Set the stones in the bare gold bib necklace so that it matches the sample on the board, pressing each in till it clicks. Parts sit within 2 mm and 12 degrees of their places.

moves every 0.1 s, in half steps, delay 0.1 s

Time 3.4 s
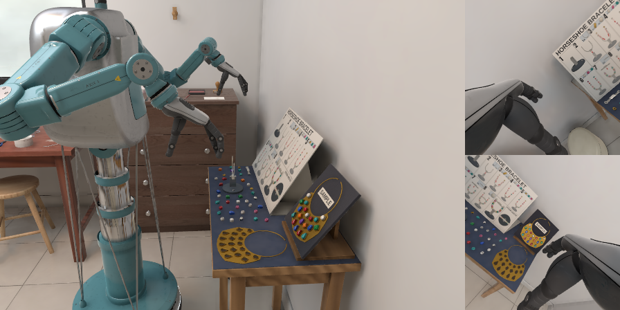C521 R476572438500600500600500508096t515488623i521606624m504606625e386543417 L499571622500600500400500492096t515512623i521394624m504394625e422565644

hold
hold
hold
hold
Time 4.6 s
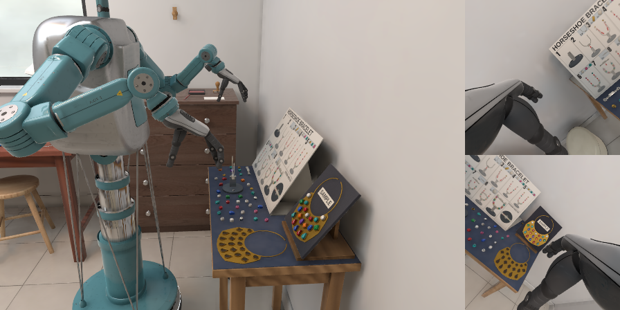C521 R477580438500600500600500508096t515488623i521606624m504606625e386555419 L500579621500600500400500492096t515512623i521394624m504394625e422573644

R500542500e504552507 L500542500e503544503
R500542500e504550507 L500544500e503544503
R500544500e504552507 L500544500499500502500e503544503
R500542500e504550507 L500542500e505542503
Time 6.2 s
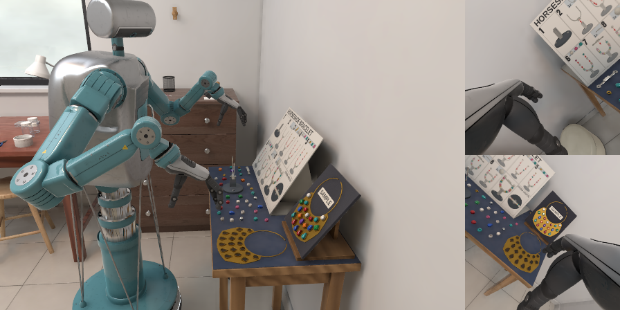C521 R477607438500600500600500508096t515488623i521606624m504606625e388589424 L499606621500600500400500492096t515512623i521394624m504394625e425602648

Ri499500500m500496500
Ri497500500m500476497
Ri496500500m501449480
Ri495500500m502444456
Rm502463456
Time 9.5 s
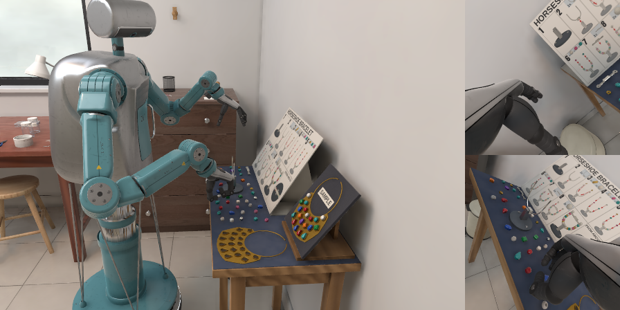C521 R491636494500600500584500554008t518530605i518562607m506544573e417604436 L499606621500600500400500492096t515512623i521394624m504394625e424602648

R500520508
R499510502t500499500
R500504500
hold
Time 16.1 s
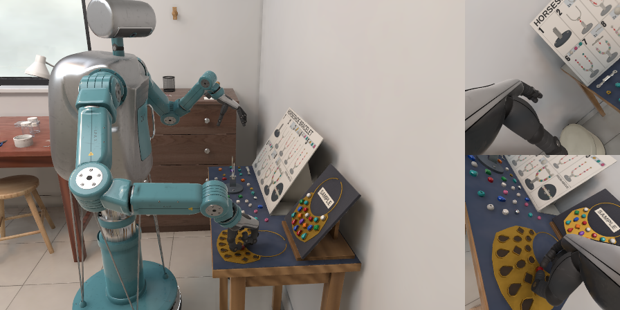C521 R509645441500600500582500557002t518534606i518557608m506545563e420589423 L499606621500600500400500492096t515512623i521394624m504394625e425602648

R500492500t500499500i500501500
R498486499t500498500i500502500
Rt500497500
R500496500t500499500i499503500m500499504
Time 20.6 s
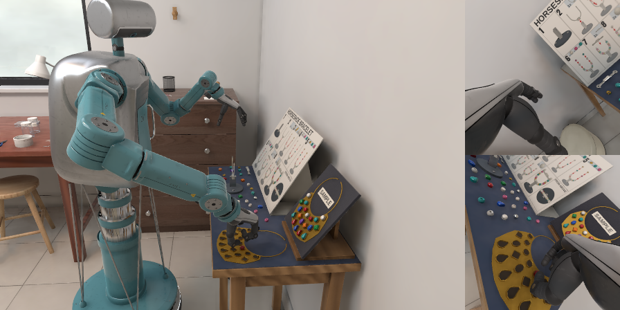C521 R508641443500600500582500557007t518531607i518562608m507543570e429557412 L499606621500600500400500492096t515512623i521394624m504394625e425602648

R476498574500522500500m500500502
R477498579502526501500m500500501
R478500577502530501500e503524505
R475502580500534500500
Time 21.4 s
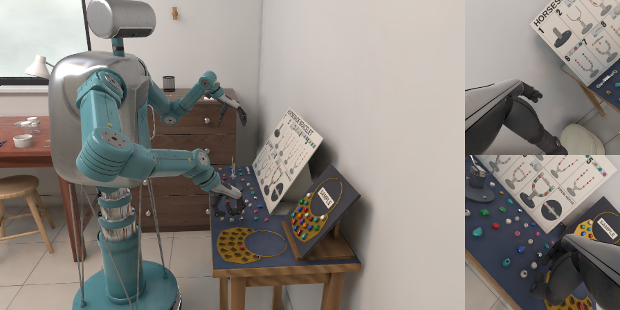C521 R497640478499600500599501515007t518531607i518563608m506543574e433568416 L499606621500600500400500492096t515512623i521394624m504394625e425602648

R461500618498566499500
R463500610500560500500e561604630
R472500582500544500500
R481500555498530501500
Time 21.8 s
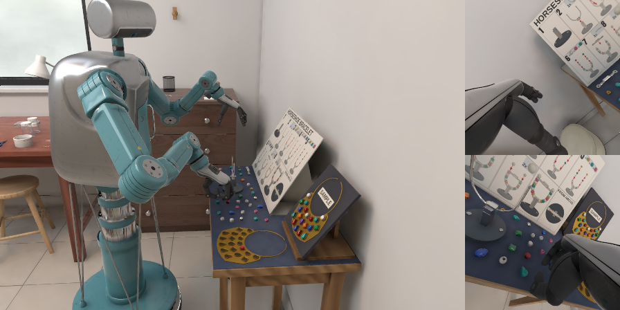C521 R488639505501600501594500466007t518531607i518563608m506543574e448594443 L499606621500600500400500492096t515512623i521394624m504394625e425601648

R487504542498524501500
R488502544499522502500e547496558
R487500550501520502500e593438556
R486500567499530502500e627396591
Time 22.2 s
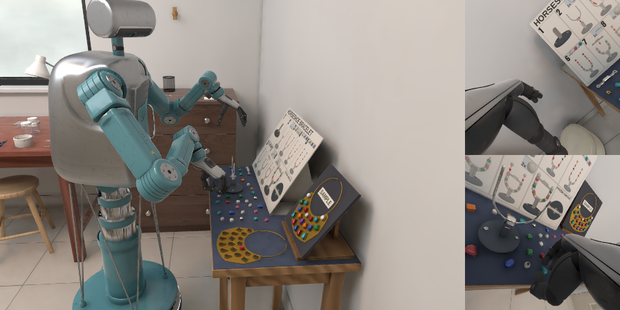C521 R485639515500600501586500450007t518531607i518563608m506543574e459593457 L499606621500600500400500492096t515512623i521394624m504394625e424601648

R482502590498546501500e614396646
R492502608498552499500e570430667
R509504616500550500500e523468657
R528510607501542502500
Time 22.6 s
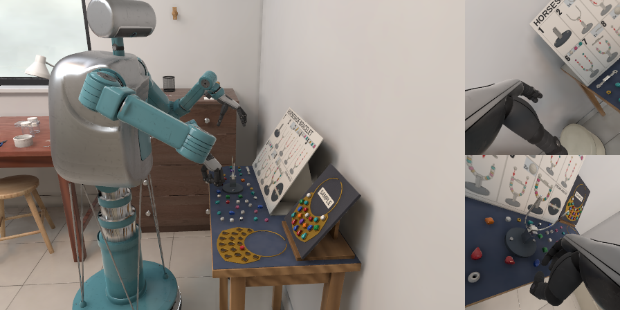C521 R483640532501600500570499428007t518531607i518563608m506543574e475579480 L499606622500600500400500492096t515512623i521394624m504394625e425602648

R543514588502532501500e475514601
R541520563500522500500e475516572
R531526539e481510549
R520520520502502499500
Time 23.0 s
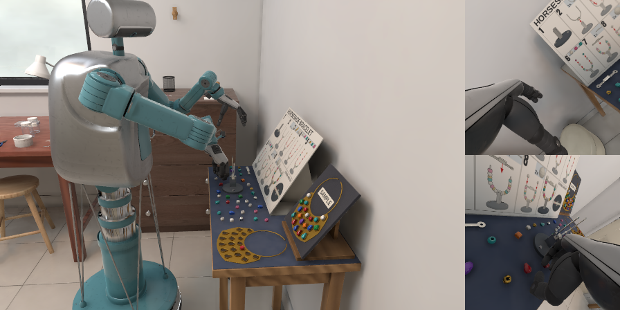C521 R491643552500600499549499413007t518531607i518563608m506543574e471580506 L499606621500600500400500492096t515512623i521394624m504394625e425602648

R509510506502500499500
hold
hold
Rt500501500
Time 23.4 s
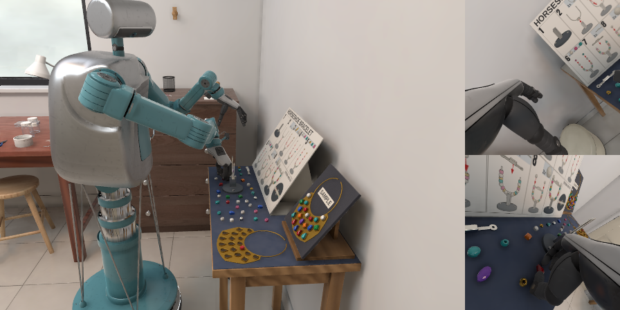C521 R493645553500600500548500412007t518531607i518563608m506543574e470581507 L499606621500600500400500492096t515512623i521394624m504394625e425602648

R498502499500498500500t500505500i501495500
R498502499500496500500
Ri501495500
Ri500495500
Rt500498499i500499499
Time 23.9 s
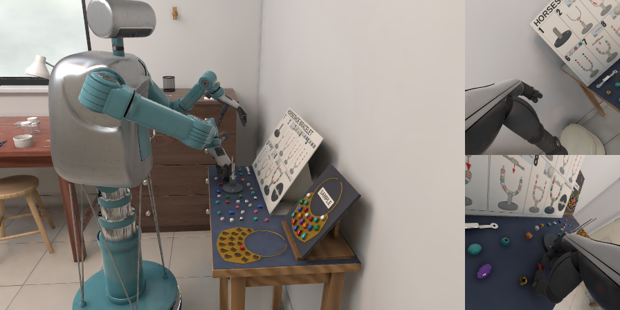C521 R492646553500600500550500413001t518535607i519559608m506543574e470581506 L499606621500600500400500492096t515512623i521394624m504394625e425602648

Rt500500498i500497498m500500498
Rt500501498m500500497
R498498499t500503499i500496499m500500497
R494488490m500500497
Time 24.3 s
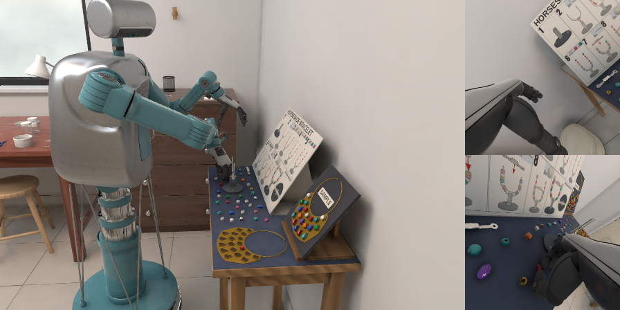C521 R492646553500600500550500413002t517534606i518557607m506543572e470581506 L499606621500600500400500492096t515512623i521394624m504394625e425602648

R487476478t501504498i501495498m500500497
R474472456t501506498m500500497e521486452
R466476433i501495497m500500497e528472435
R473482406i501494497m500500497e527470412
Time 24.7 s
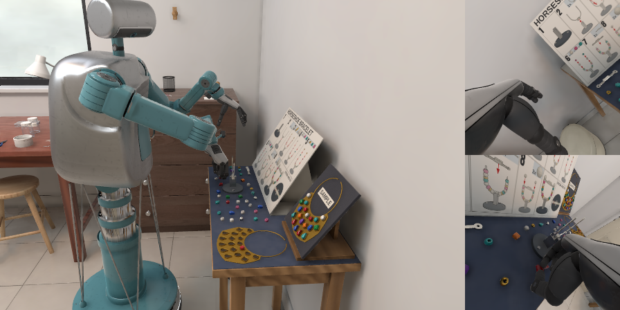C521 R488641547501600500550500413001t518534606i519557608m506544568e473580500 L499606621500600500400500492096t515512623i521394624m504394625e425602648

R484488388t501506497m500500497e522476394
R497494377m500500497e517464389
R510498376e509456389
R516500376499498502500e495460385
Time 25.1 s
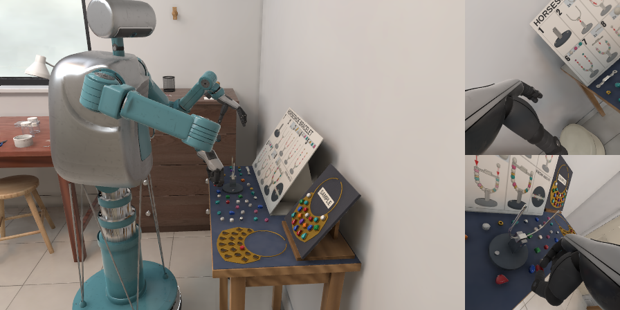C521 R486639520501600500550500413001t518534607i518557608m506544564e478571474 L499606621500600500400500492096t515512623i521394624m504394625e424601648

R514502376m500501499e483468384
R514502376e472468387
R514502377498498499500e461468390
R513502379498496499500e446474391
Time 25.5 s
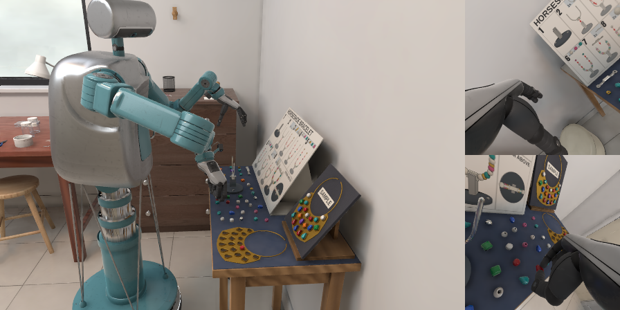C521 R489639497500600501551500414002t518534607i518557608m506544563e474565455 L499606621500600500400500492096t515512623i521394624m504394625e425602648

R511500379
R514500377
R515500382500498500500
R514500394
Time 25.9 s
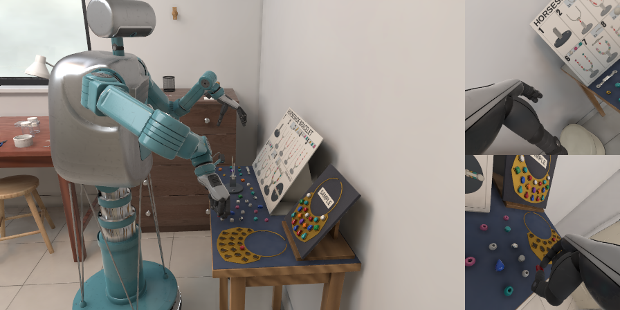C521 R491639471500600500553500415002t518534607i518557608m506544563e461560433 L499606621500600500400500492096t515512623i521394624m504394625e424601648

R511502410
R509510436e466486472
R506516462
R503512482
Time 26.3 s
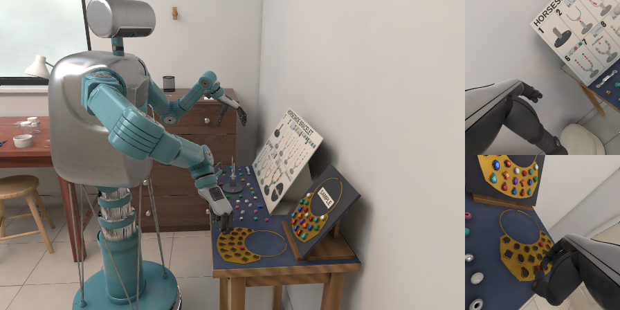C521 R494641453500600500554500416002t518534607i518557608m506544563e448555421 L499606621500600500400500492096t515512623i521394624m504394625e424602648

hold
hold
hold
R501508502500506500500
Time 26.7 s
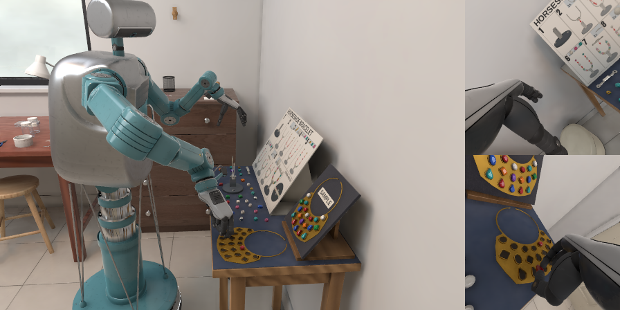C521 R493642452500600500553500416002t518534607i518557608m506544563e447556421 L499606621500600500400500492096t515512623i521394624m504394625e425602648

R501514502500510500500
R502512501
R500510500
R500508500
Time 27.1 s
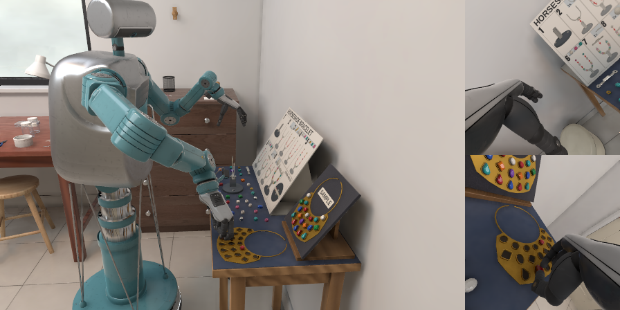C521 R494644453500600500550500413002t518534607i518557608m506544563e449557422 L499606621500600500400500492096t515512623i521394624m504394625e425602648

R500506500
R500504500m500501499
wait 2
R500502500t500503499i500497499
R500500500t500500501i500499500m500499501
R500494500t500499500i500501500
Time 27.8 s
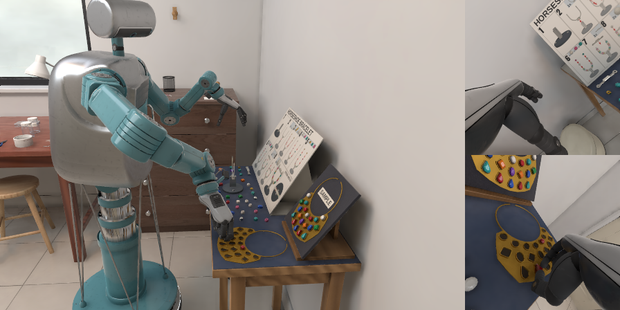C521 R494644453500600500550500413002t518534606i519557608m506545562e449557422 L499606621500600500400500492096t515512623i521394624m504394625e424602648

R500486500t500498500i500502500
Rt500497500i500503500
Rt500499500i499504500m500499504
Rm500499507
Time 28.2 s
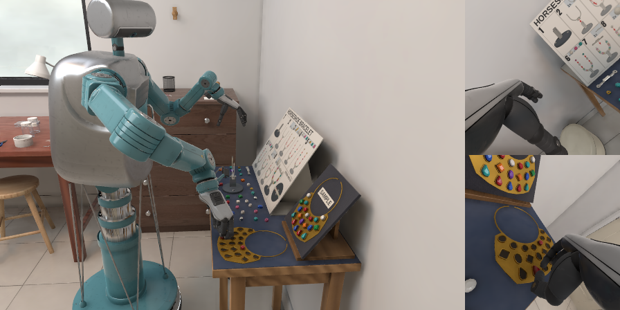C521 R494643453500600500550500413005t518532607i518559608m506544563e449557422 L499606621500600500400500492096t515512623i521394624m504394625e425602648

Rt500501500m500499507
Rt500503500i501497500m500500508
R501498502t500505500i501495500
R501498504
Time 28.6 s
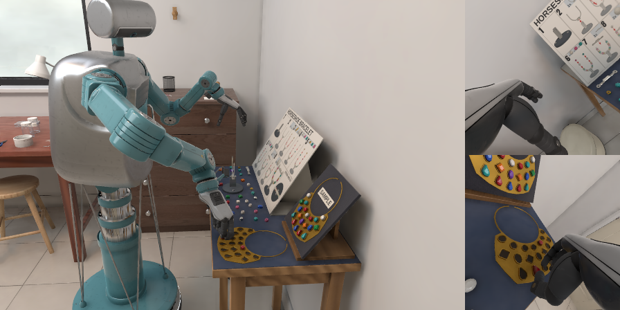C521 R494643453500600500550500413004t518533607i518561608m506543571e449557422 L499606621500600500400500492096t515512623i521394624m504394625e425602648

R501500502i500495500
R500504500i500495500
R500508500t500501500i501495500
R500512500t500502500
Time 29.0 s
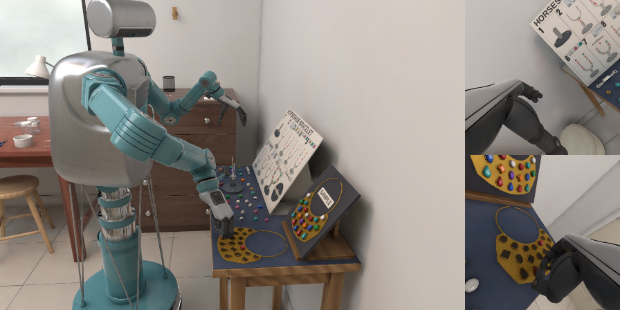C521 R494643453500600500550500413000t518537607i519555608m506543574e449557422 L499606621500600500400500492096t515512623i521394624m504394625e425602648

R498514499t500504500i500498500
R496518501499500502500
R496524499t500504500
R496526499499500502500t500504500
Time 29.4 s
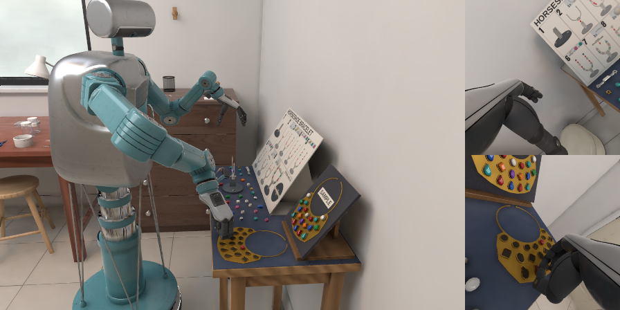C521 R494644453501600500550499413000t517539606i519552607m506543575e450558422 L499606622500600500400500492096t515512623i521394624m504394625e424602648

R494526498
Ri500498501
hold
hold
R499510498t501493501i499509501
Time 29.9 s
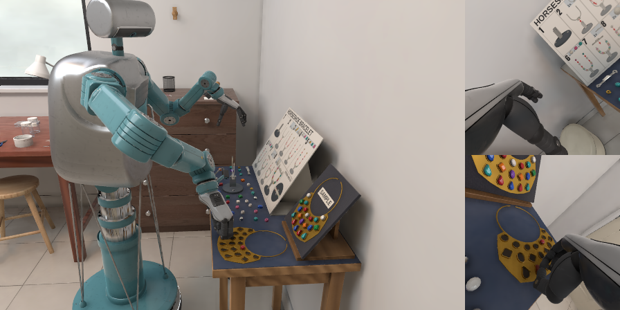C521 R494644453502600500549499413000t517539606i519553607m506543575e450558423 L499606622500600500400500492096t515512623i521394624m504394625e424602648

R501498498t501487501i498515501
R501490498t501485501i498517501
R500482500t500491500i498511500
R498476508t500499500i500501500
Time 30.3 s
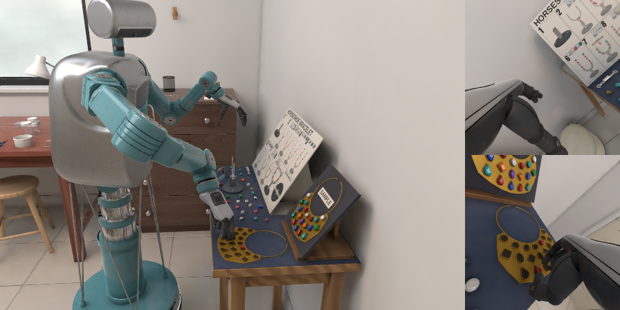C521 R494642453500600500550500413015t518526607i517569608m506543575e449557422 L499606621500600500400500492096t515512623i521394624m504394625e425602648

R499470518i500497500
R498470545500496500500t500503500e525490517
R495474575500492500500i500498500e543496532
R492482599500490500500e559508551
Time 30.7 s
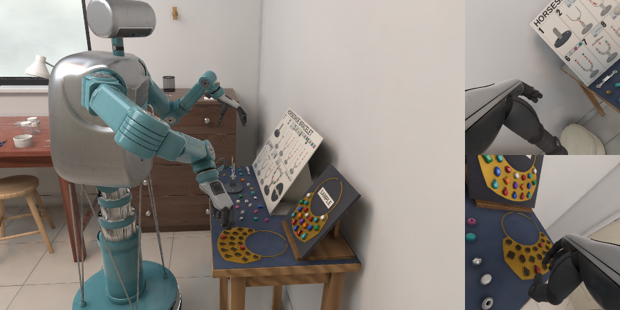C521 R493637460500600500551500414012t518528607i517566608m506543575e451556423 L499606621500600500400500492096t515512623i521394624m504394625e425602648

R491490613500486500500i500499500e567516567
R489496621499482502500e570520580
R488500623499482502500e567522590
R491500622500482500500e558524594
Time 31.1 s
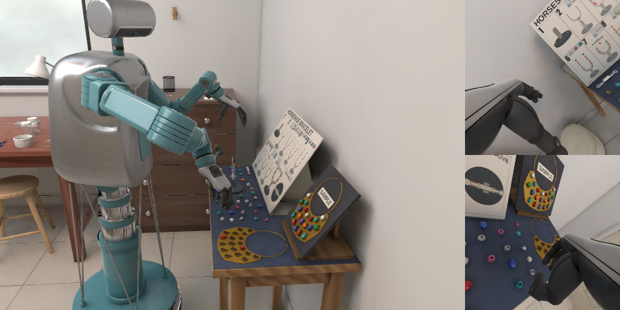C521 R491635484500600499560500420010t518529607i517565608m506543575e464558437 L499606621500600500400500492096t515512623i521394624m504394625e424601648

R491502622500480500500e550522600
R489508621502482501500e541526604
R490516617502484501500e529530603
R491526603502486501500e517532593
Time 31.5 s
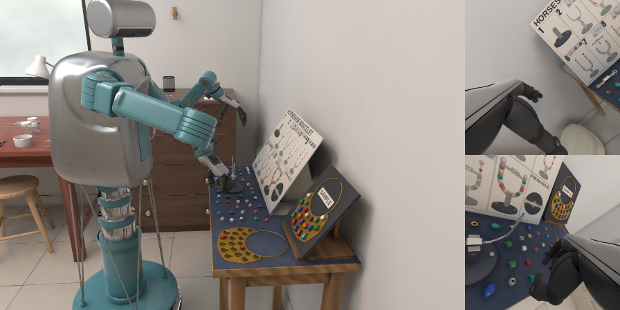C521 R489636510500600499570500429010t518529607i517565608m506543575e476564458 L499606621500600500400500492096t515512623i521394624m504394625e425602648

R493534581500490500500e506530578
R495540548e499528549
R499538520e496522524
R498526506
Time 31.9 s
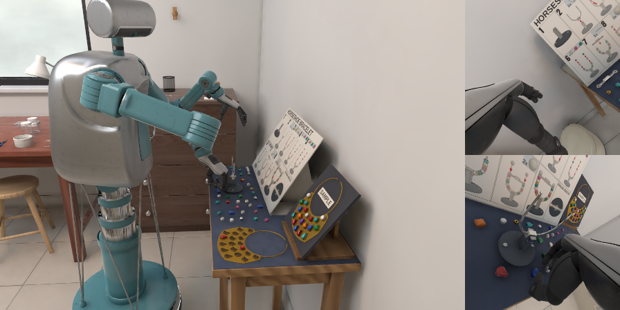C521 R488643525500600499574499433010t518529607i517565608m506543575e478570475 L499606621500600500400500492096t515512623i521394624m504394625e424601648

hold
hold
R501500498
hold
hold
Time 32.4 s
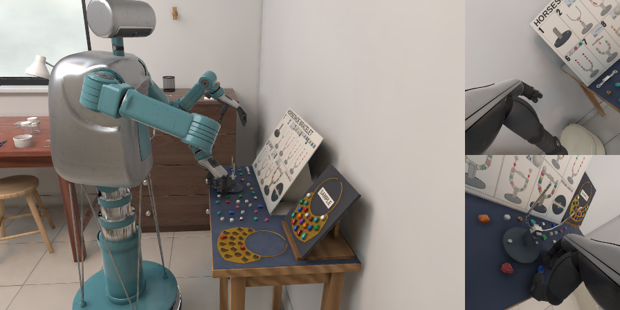C521 R488645525500600499574500433010t518529607i517565608m506543575e477572476 L499606621500600500400500492096t515512623i521394624m504394625e424601648

R501500498502498499500t500504500i501495500
R501502498
Ri501495500
Rt500502500i500495500
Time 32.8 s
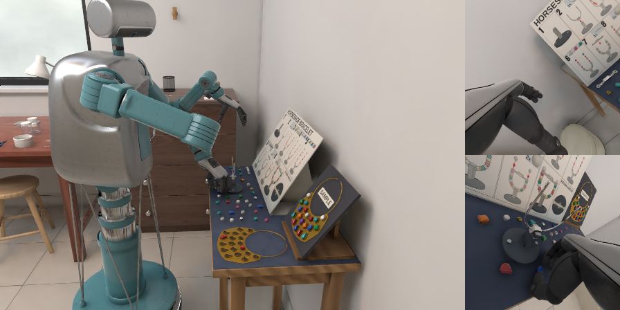C521 R488645525501600500575500434006t518531607i518562608m506543575e477572475 L499606621500600500400500492096t515512623i521394624m504394625e424602648

Rt500502500i500495500
Rt500499499i500499499m500500499
Rt500501498i500497498m500500497
R500498500
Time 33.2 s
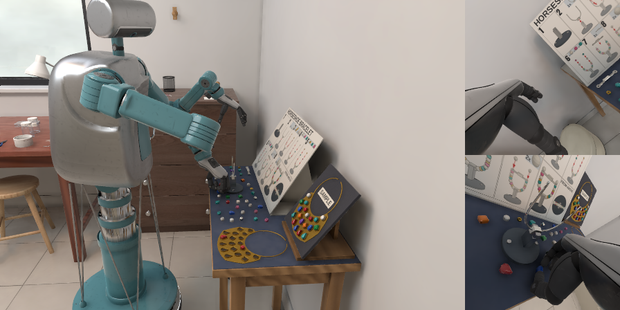C521 R488645525501600500575500434005t518532607i518559608m506543574e477572475 L499606621500600500400500492096t515512623i521394624m504394625e424602648

R501482496t501504498i501496498m500500497
R504464486500498500500t501505498i501495498m500500497
R509458459500492500500m500500497
R515460427500486500500t500506497i501494497m500500497e497452418
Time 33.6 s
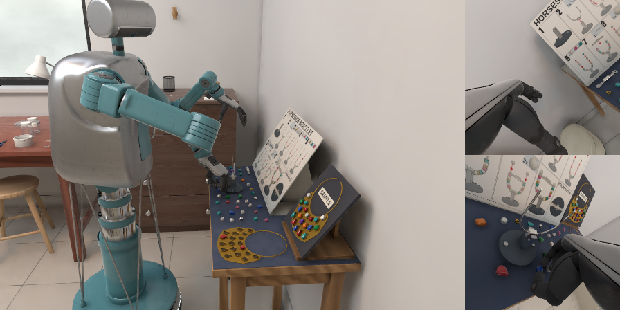C521 R489640523500600500576500435004t518532606i518559608m506544570e478568470 L499606621500600500400500492096t515512623i521394624m504394625e424602648

R521470398500480500500m500500497e482444390
R523482382500472500500e460444369
R523490374500466500500m500500497e437448361
R524496372499464502500e416452362
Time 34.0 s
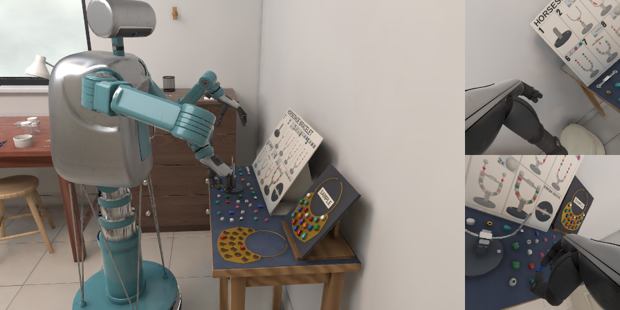C521 R492635504501600501584500446004t518532607i518560608m506544567e474559451 L499606621500600500400500492096t515512623i521394624m504394625e424601648

R525500372499462502500m500500497e390472368
R525500372500460500500e369486378
R524500370499460498500e361492399
R526500370499462498500m500501499
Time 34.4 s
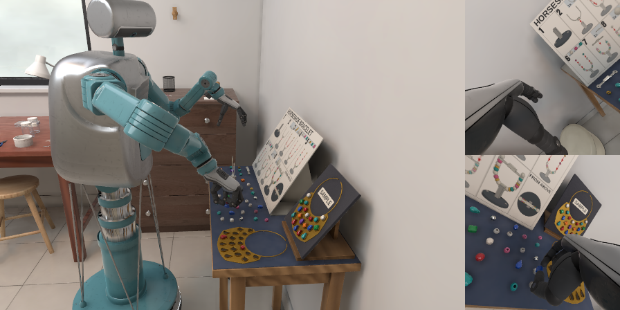C521 R497635477499600501596501472004t518532607i518560608m506544564e451552423 L499606621500600500400500492096t515512623i521394624m504394625e424602648

R525502372500464500500
R524506376500468500500
R521512388500474500500
R519518404500482500500
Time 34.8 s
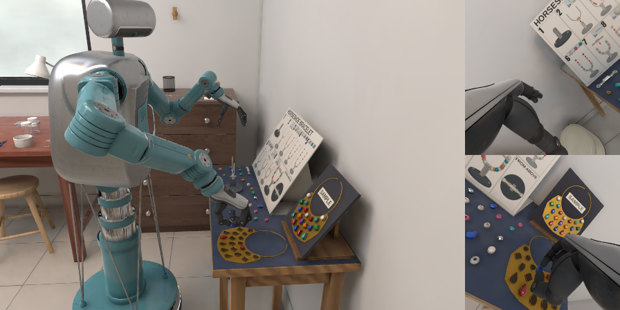C521 R502636450499600500600501497005t518532607i518560608m506545563e428550411 L499606621500600500400500492096t515512623i521394624m504394625e424602648

R515526436501490498500
R507530465
R502520486
R501508496
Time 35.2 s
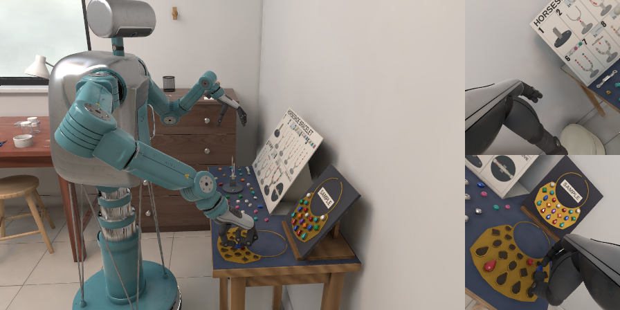C521 R505641435500600501600500506005t518532607i518560608m506545563e426550411 L499606621500600500400500492096t515512623i521394624m504394625e424602648

hold
hold
R500506500
R499512498
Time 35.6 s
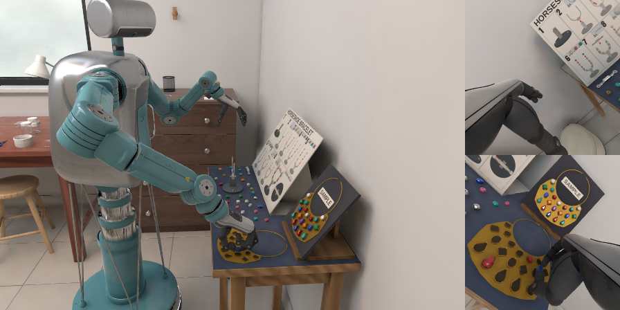C521 R505642434500600501600500506005t518532607i518560608m506545563e427551411 L499606621500600500400500492096t515512623i521394624m504394625e424601648

R499512498
R500510500
R500508500
R500506500
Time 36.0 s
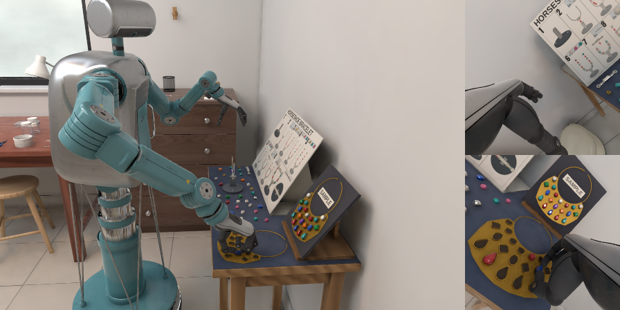C521 R505644434500600501600500506005t518532607i518560608m506545563e428551411 L499606621500600500400500492096t515512623i521394624m504394625e424602648

hold
R500502500
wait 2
Rt500503499i501497499
R500498500t501500500i500499500
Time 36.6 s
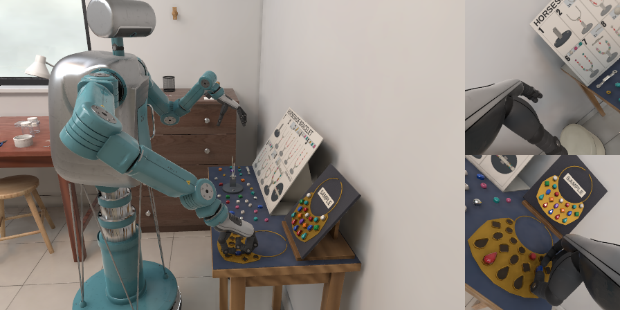C521 R505644434500600501600500506005t518532607i518560608m506545563e428551411 L499606621500600500400500492096t515512623i521394624m504394625e424602648

R500492500t500499500i500501500
R500486500t500498500i499502500
R500488500t500497501i500503500
Rt500499500i500503500m500499504
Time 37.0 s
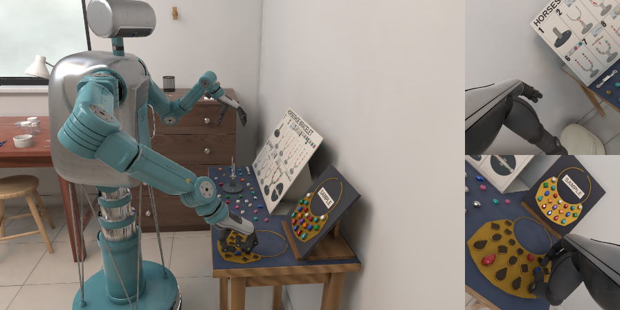C521 R505642434500600501600500506007t518531607i518561608m506545563e427551411 L499606621500600500400500492096t515512623i521394624m504394625e424602648

Rm500500506
Rm500500507
Rt500503500i500497500m500500508
R499500502t499505500i500495500
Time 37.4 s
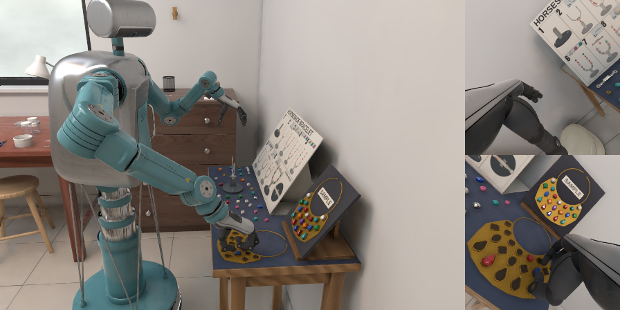C521 R505642434500600501600500506008t518531607i518563608m506544571e427551411 L499606621500600500400500492096t515512623i521394624m504394625e424602648

R499502502498500499500i500495500
Ri501495500
Rt500502500i501495500
Ri501495500
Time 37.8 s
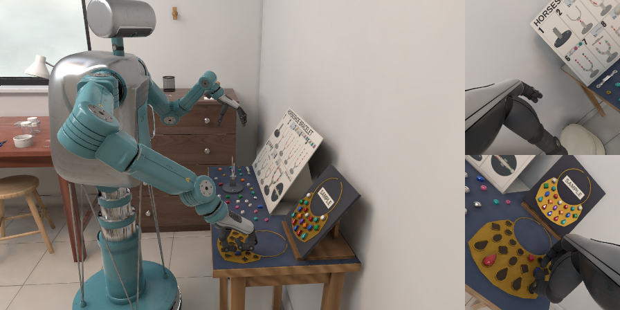C521 R505643434500600500600500506000t517535607i519556608m506544574e427551411 L499606621500600500400500492096t515512623i521394624m504394625e424602648

R500502500t500502499i500495499
R498508499t500503499i500496499
R498512499t500503500
R498514499t500504500
